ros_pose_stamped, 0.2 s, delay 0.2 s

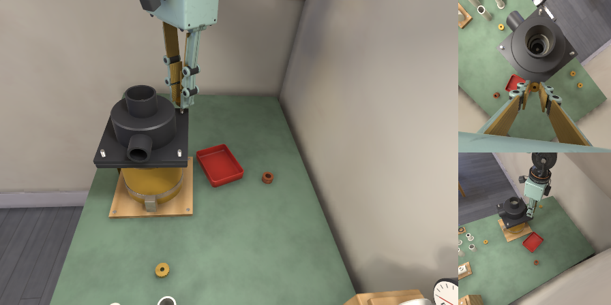R 780 -557 246, -3 3 -100, 75 66 -1, 26. Camera 250 -584 581, 70 -14 -70, -10 -99 9
pose: {position: {x: 0.7795, y: -0.5568, z: 0.2460}, orientation: {x: -0.412, y: -0.911, z: -0.005, w: 0.019}}
gripper: {position: 0.0259}

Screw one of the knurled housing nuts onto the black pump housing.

pose: {position: {x: 0.7793, y: -0.5563, z: 0.2409}, orientation: {x: -0.413, y: -0.910, z: -0.005, w: 0.017}}
gripper: {position: 0.0000}
